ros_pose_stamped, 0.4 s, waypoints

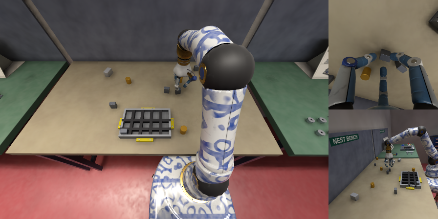R 523 60 926, -1 0 -100, -1 100 0, 36, tips 0 -26 147, 23 13 147, -23 13 147. Base. Head 0 55. Camera 12 151 1416, 57 0 -82, 0 -100 0
pose: {position: {x: 0.5229, y: 0.0600, z: 0.9260}, orientation: {x: 0.007, y: -1.000, z: 0.000, w: 0.003}}
gripper: {position: 0.0363}
thumb: {thumb_x: 0.0000, thumb_y: -0.0264, thumb_z: 0.1467}
index: {index_x: 0.0226, index_y: 0.0127, index_z: 0.1468}
middle: {middle_x: -0.0226, middle_y: 0.0131, middle_z: 0.1468}
base: {forward: 0.0000, left: 0.0000, turn_left: 0.000}
head: {pan: 0.001, tilt: 0.961}

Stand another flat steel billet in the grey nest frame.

pose: {position: {x: 0.5245, y: 0.0610, z: 0.9096}, orientation: {x: 0.093, y: -0.996, z: 0.004, w: 0.000}}
gripper: {position: 0.0360}
thumb: {thumb_x: 0.0000, thumb_y: -0.0257, thumb_z: 0.1466}
index: {index_x: 0.0227, index_y: 0.0128, index_z: 0.1468}
middle: {middle_x: -0.0227, middle_y: 0.0126, middle_z: 0.1470}
head: {pan: -0.002, tilt: 0.960}
